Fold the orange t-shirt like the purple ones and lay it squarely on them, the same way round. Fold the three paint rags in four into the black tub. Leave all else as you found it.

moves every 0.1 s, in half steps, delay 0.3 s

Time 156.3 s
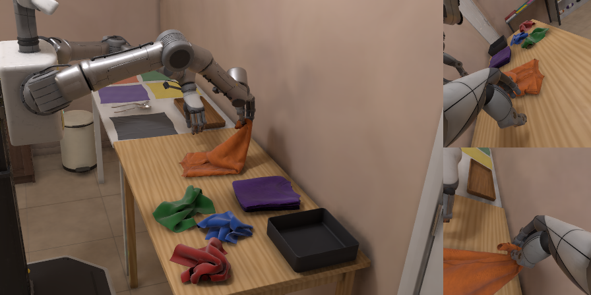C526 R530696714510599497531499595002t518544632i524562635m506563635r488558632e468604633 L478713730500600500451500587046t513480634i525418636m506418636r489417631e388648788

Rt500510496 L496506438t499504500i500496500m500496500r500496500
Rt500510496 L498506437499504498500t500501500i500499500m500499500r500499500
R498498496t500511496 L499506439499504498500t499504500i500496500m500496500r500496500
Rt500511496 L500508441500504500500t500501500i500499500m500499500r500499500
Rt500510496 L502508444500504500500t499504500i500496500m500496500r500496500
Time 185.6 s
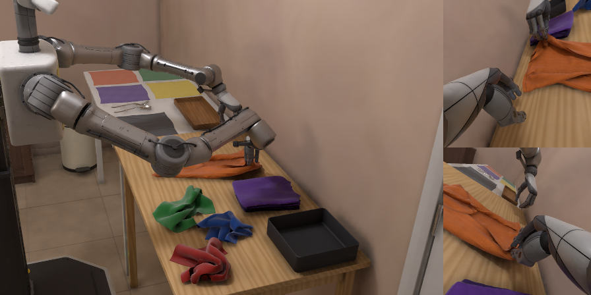C526 R536719671499598520494480598000t518546632i525562635m506562635r489557632e468672588 L517715742500600500414500550036t514475634i525423635m506423635r489422632e409651769

Rt500510496
Rt500510496
Rt500510496
Rt500510496
R496496502t500510496
Rt500510496
Rt500510496
Rt500510496
Rt500510496
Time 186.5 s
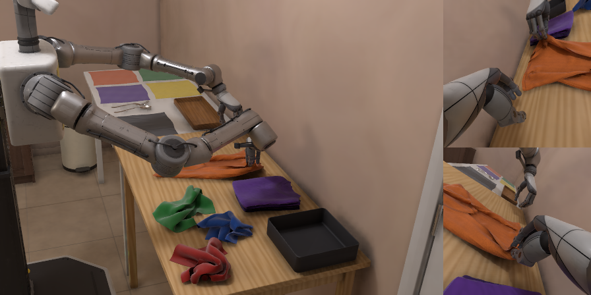C526 R537719671499598521494479598000t518546632i525562635m506562635r489557632e468672589 L517715742500600500414500550036t514475634i525423635m506423635r489422632e409651769

R496498500t500510496
R493498504t500510496 L493498504 B501500499
R489498508500498500500t500510496 L485498510 B503498497
R484498516t500510496 L479498516500498500500 B505497495
R480498522500498500500t500510496 L474498519500496500500 B506495493
R474498528500496500500t500510496 L466498525500496500500 B508494491
R470496532500496500500t500510496 L457498530500496500500 B510493490
R467498536500496500500t500510496 L455498534500496500500e463498536 B511492489
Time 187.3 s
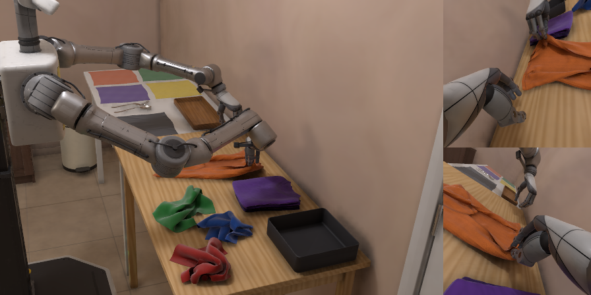C526 R536719671499598521493479598000t518546632i525562635m506562635r489557632e469673588 L516715743500600500414500551036t514475634i525423635m506423635r489422632e410651771

R463500541501494502500t500510496e502504517 L454500537500496500500e461494537 B512492488
R463498541501494502500t500510496 L449500537500494500500e461492537 B513492487
R465496540502494499500t500510496 L449498537498494501500e457498535 B513491487
R465498540t500510496 L453496535498496501500e462500530 B512491487
R466498534500496500500t500510496 L455498531500496500500e462500527 B511492488
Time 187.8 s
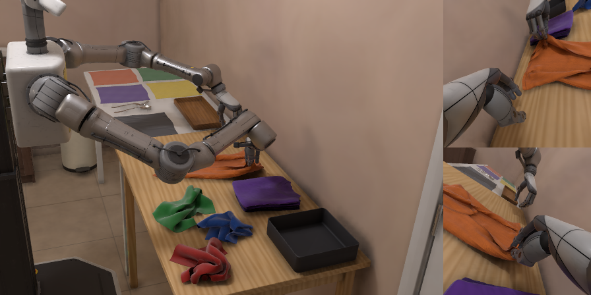C526 R536719671498598520493479598000t518546632i525562635m506562635r489557632e472675583 L516715743500600500414500550036t514475634i525423635m506423635r489422632e410650777

R470498532500496500500t500510496 L459496529500496500500e470496523 B510493489
R473496530500496500500t500510496 L464498526 B509494491
R478498523t500510496 L472500520501498502500 B507495493
R485498515500498500500t500510496 L480498513 B505496495
R490498507t500510496 L486498508500498500500 B503498497
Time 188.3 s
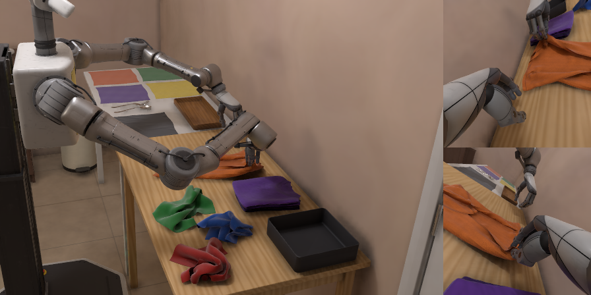C526 R536719671499598521494479598000t518546632i525562635m506562635r489557632e476677578 L517714743501600500414501550036t514475634i525423635m506423635r489422632e412648782

R494496501t500510496
Rt500510496 L496498500
R497498499t500510496
Rt500510496
Rt500510496
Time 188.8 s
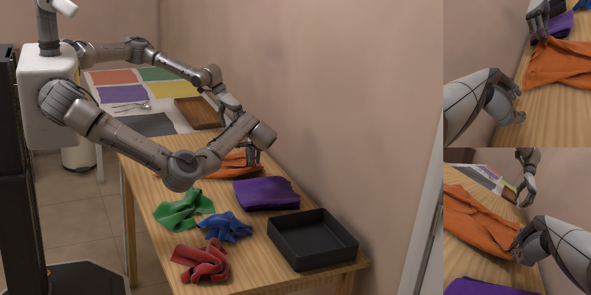C526 R536719671499598521494479598000t518546632i525562635m506562635r489557632e478678576 L517715743500600500414500550036t514475634i525423635m506423635r489422632e413647783

Rt500510496
Rt500510496
Rt500510496
Rt500510496
Rt500510496
Rt500510496 L500498496
Rt500510496 L507500487500504500500i500501500
Rt500510496 L514504479500510500500
Rt500510496 L521508472500514500500
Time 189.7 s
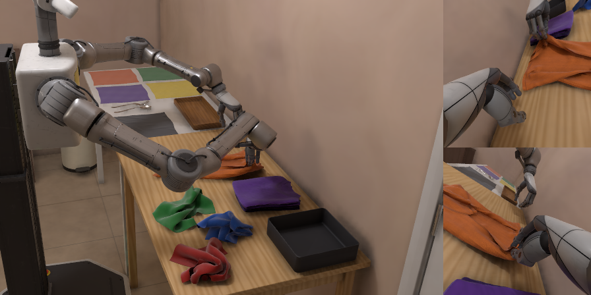C526 R536719671499598520494479598000t518546632i525562635m506562635r489557632e478678576 L516715743500600500414500550036t514475634i525423635m506423635r489422632e413647783

Rt500510496 L526508468500514500500
Rt500510496 L526510463500516500500
Rt500510496 L527512462500518500500
Rt500510496 L527516462502518499500m500501500r500501500
Rt500510496 L527516462502516499500
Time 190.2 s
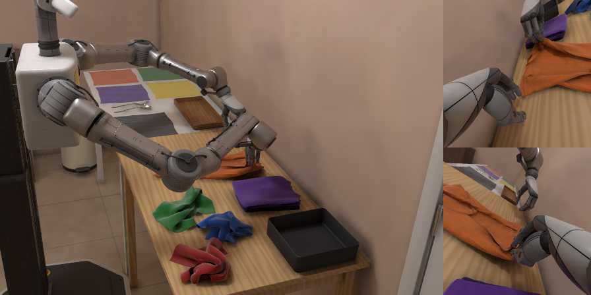C526 R536719671499598520494480598000t518546632i525562635m506562635r489557632e478678576 L521717737500600500419500558036t514475634i525424635m506423635r489422632e419649779

Rt500510496 L525516466500514500500
Rt500510496 L522514470499514498500
Rt500510496 L516516475499512498500
Rt500510496 L510518481500508500500
Rt500510496 L504518486502504499500
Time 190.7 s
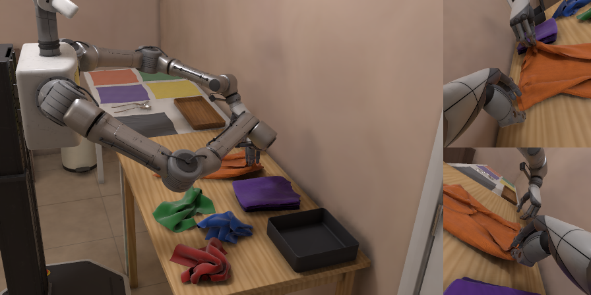C526 R536719671499598520494479598000t518546632i525562635m506562635r489557632e478678576 L529722728499600500429500570035t514475634i525424635m506424635r489423632e429653768

Rt500510496 L502520492501504497500
Rt500510496 L502522492
Rt500510496 L501524493499502498500
Rt500510496 L499524494
Rt500510496 L500522496499502498500e512510480
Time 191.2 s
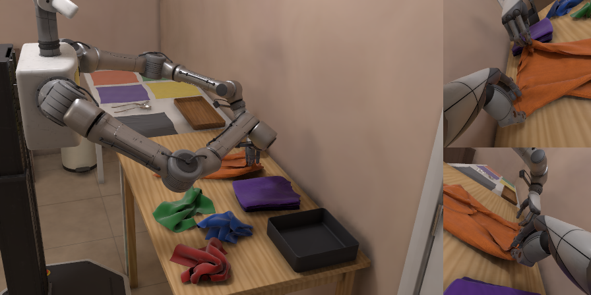C526 R536719671499598521494479598000t518546632i525562635m506562635r489557632e478678576 L532727723500600500435500576035t514475634i525424635m506424635r489423632e434657762

Rt500510496 L499516498
Rt500510496 L498508496
Rt500510496 L496504497500500500500
Rt500510496
Rt500510496
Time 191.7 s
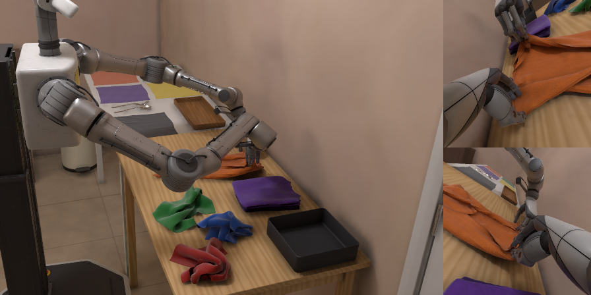C526 R536719671499598521494479598000t518546632i525562635m506562635r489557632e478678576 L533733722501600499436502577035t514475634i525424635m506424635r489423632e435660759

Rt500510496
Rt500510496 Lt500498500i500502500m500501500r500502500
Rt500510496 L496502497t500496500r500504500
Rt500510496 L498502496t501490498i499505499m500503499r500505500
Rt500510496 Lt501484496i499509498m500505499r500505500
Rt500510496 L498502496t501485496i499509498m500505499
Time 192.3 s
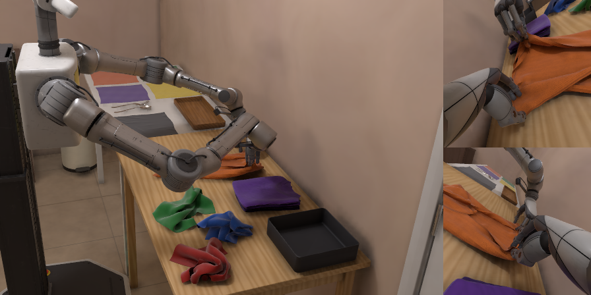C526 R536719671499598521494479598000t518546632i525562635m506562635r489557632e478678576 L534734722501600499436502577033t514474634i525425635m506425635r489425632e435661759

Rt500510496 Lt500491498i500506499r500503500
Rt500510496 Lt499495499i500504499m500503500r500503500
Rt500510496 L497498499t499497500i500504500m500503500r500503500
Rt500510496 L499498498t499497499m500503500r500503500
Rt500510496 Lt499496499i500504500m500503500r500503500
